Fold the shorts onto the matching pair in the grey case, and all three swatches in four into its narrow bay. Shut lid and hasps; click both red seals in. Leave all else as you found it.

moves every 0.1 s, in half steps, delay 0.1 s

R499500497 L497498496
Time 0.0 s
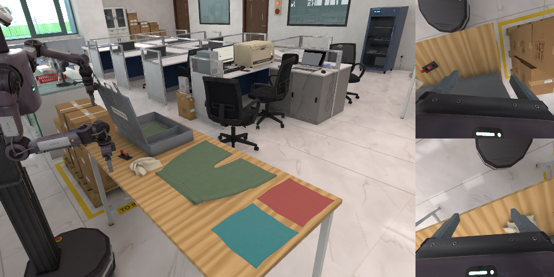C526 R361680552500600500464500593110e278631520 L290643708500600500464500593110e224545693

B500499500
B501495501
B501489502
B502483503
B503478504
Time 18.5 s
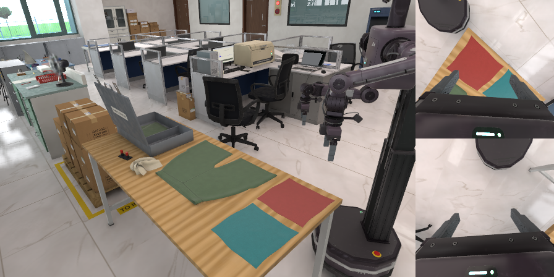C526 R647680662500600500475500403110e733631640 L613643493500600500475500403110e676545467

R500498504
R492490511502506501500
R474476527505514503500
R455460546509524505500
R438442565511534506500
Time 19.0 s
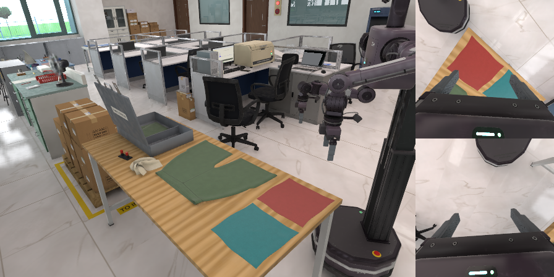C526 R643677666499600503468503405110e730632642 L613643494500600500475500403110e676545467

R429424578511542508500
R427412581510546510500
R432402582509548514500
R439396576506548514500
R451400567504544514500e432472556
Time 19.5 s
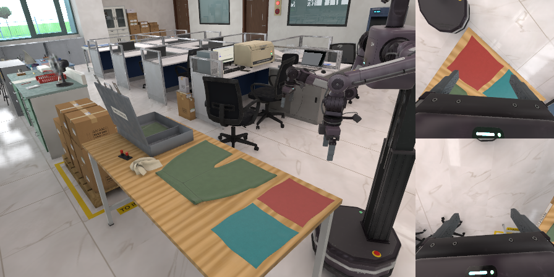C526 R623654687494599514431505427110e711630655 L613643494500600500475500403110e676545467

R464412555503538511500
R476434541502528510500
R487458525501518507500
R497482510
hold
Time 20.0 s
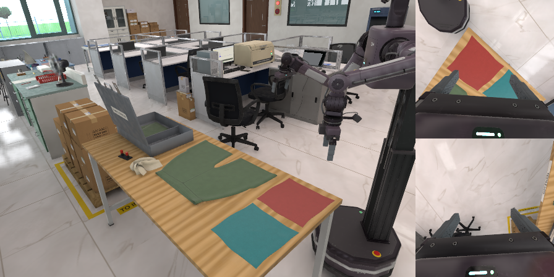C526 R615635699490598517414500449110e698624665 L613643494500600500475500403110e676545468

hold
hold
hold
R505500503
hold
hold
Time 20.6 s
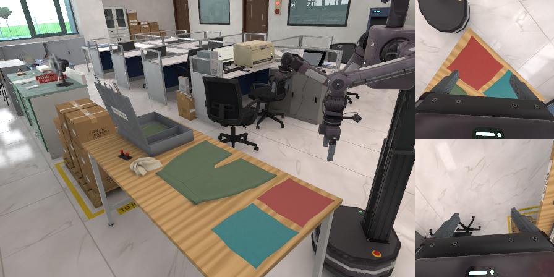C526 R615635699490598518414500449110e698624665 L613643494500600500475500403110e676545468

hold
L505498521500504500497
L505498541502510501492
L506500544501510503500
L505498537499508502500
L505498532500506500500
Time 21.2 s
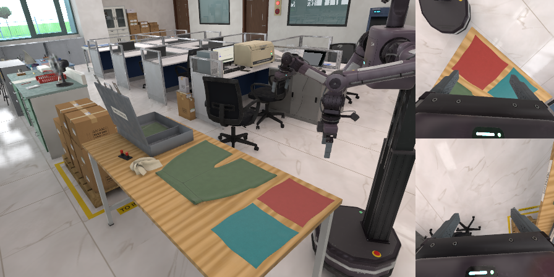C526 R615635699490598518414500449110e698624665 L613643501499600501470501405104e675550467

L506500531500508500500e492558502
L506500531499508502495e489528503
L505498534501508503500e483518507
L504500536502508501500e481514506
L502498535500508500500e478510507
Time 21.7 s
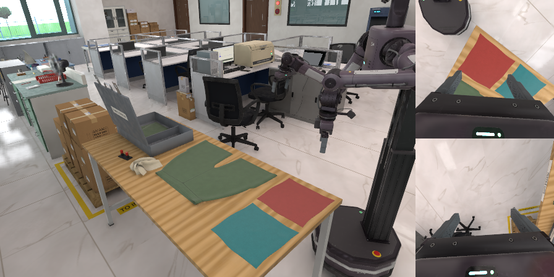C526 R615635699490598518414500449110e698624665 L613643509499600501463500407097e673561468

L502498535500508500500e475510509
L503498533500506500500e477508508
L503500542502508501495e474508511
L504500565501514503500e461510518
L503500583501520503490e447510526
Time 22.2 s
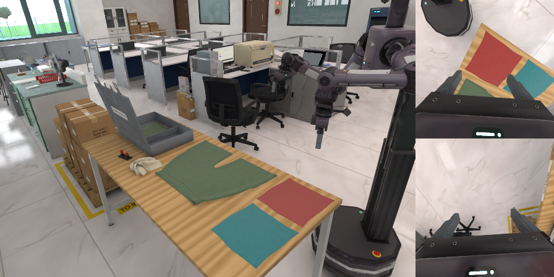C526 R615635699490598518414500449110e698624665 L613643519499600502456501410097e668562470

L504500590502520501500e442512533
L504500590502520501485e438510540
L502502590501520503500e439510542
L502502590501520503496e438502549
L505500589502520501500e437488555
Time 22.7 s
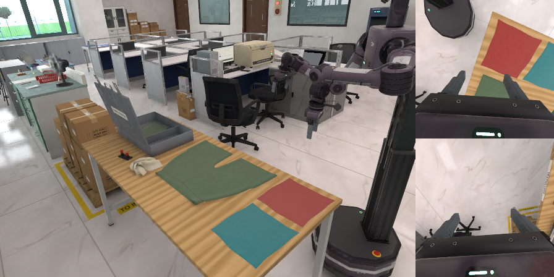C526 R615636699490598518414500449110e698624665 L614644543497600503440501420082e653565479

L505500589504520502495e437474559
L504502590503520504500e439468563
L502500590501520503495e442466571
L502500590502520501500e446468576
L503502588502520501495e453484575
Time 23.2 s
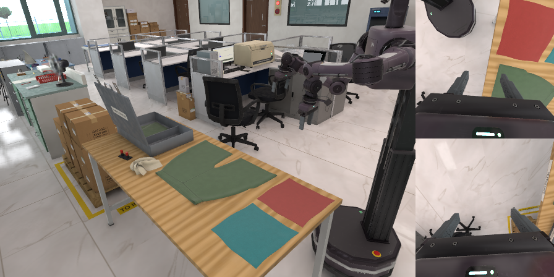C526 R615635699490598518414500449110e698624665 L614645568496600505426500433068e637558496

L504500586501520503500e461498579
L504500582503518504497e469502572
L504500565504514502500
L503500545502510501500
L503498520
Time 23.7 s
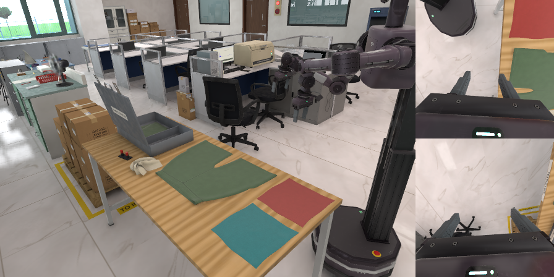C526 R615636699490598518414500449110e698624665 L614645590495600507415500447060e627556515

hold
hold
hold
L503500499
hold
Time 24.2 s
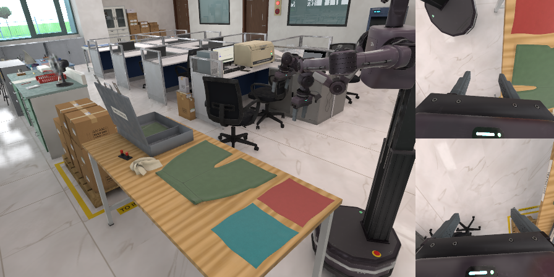C526 R615636699490598518414500449110e698624665 L615645593495600507414500449060e626556517

hold
L505498498
hold
hold
hold
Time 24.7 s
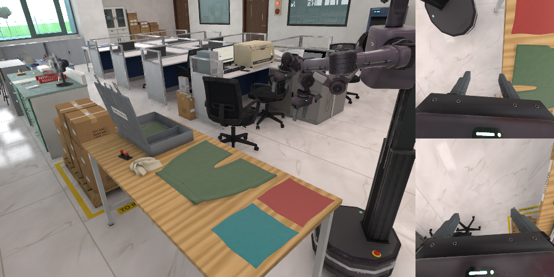C526 R615636699490598518414500449110e698624665 L615645593495600507414500449060e626556517

B501500501
B504497505
B509492512
B514486519
B520482525
B525478531
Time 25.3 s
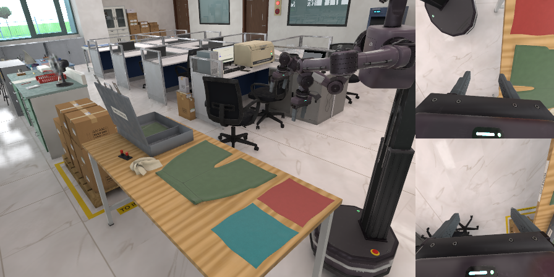C526 R609635698489598517416500446110e693624668 L613645592495600507416500446060e626556518

B530474537
B534470543
B538468548
B541465552
B544463555
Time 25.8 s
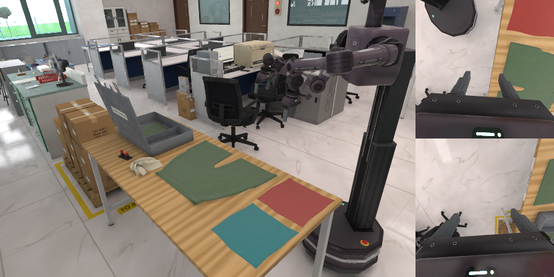C526 R580636698487598515425500434110e667624680 L599645593494600506425500434060e624556521

B546461558
B548460560
L501500498 B550459561
B551458562
B551458563
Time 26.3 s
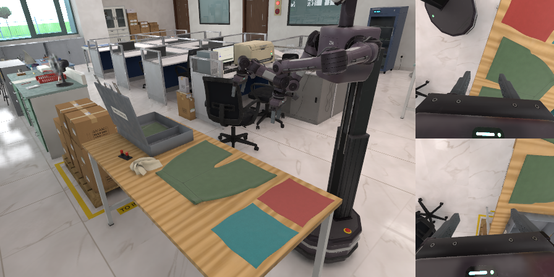C526 R538636688484598512441500419110e627624690 L580645591493600505442500419060e621556526

B549459562
B548460560
B546461557
B544463555
B541466551
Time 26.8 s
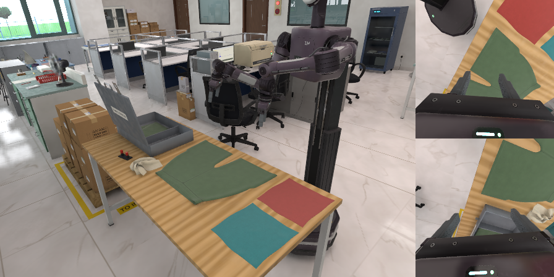C526 R498636668481598508462500408110e584624691 L561646583492600503462500407060e616556529

B537469546
B533471542
B528475537
B524479531
B519483524
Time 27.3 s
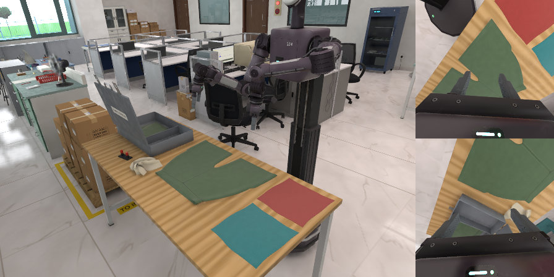C526 R471636647480598504479500402110e553624685 L549646574492600501479500402060e612556531

B514487517
B508493510
B503497504
hold
hold
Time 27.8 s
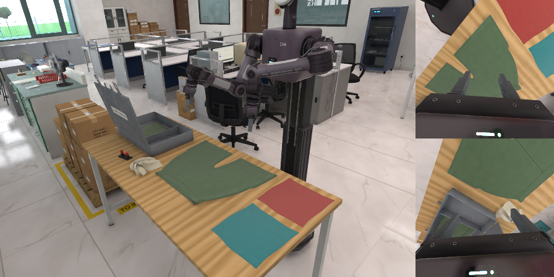C526 R463636639480598503484500401110e543624682 L545646571492600501484500401060e611556532

hold
hold
hold
hold
hold
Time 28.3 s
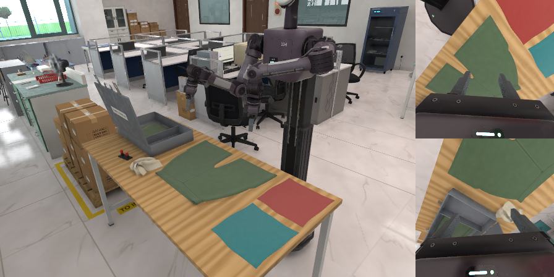C526 R464636639480598503484500401110e542624682 L545646571491600501484500401060e611556532

hold
hold
hold
B500497505
B501492514
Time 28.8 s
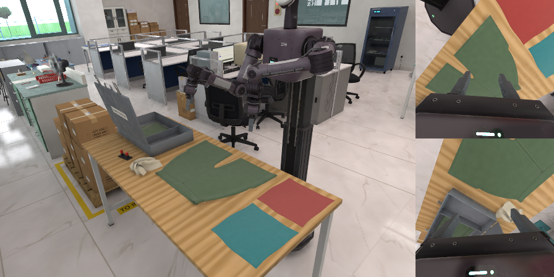C526 R464635640480598503484500401110e542624682 L545645571491600501484500401060e611556532

B503485524
B504479533
B505474542
B506469550
B507465557
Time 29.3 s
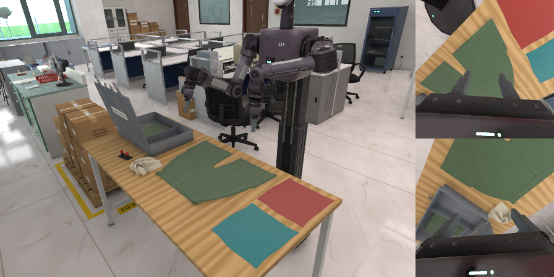C526 R460635629480598501494500400110e534624680 L548646570491600500495500400060e617556538

B508462563
B509458569
B510455573
B511454576
B511453578
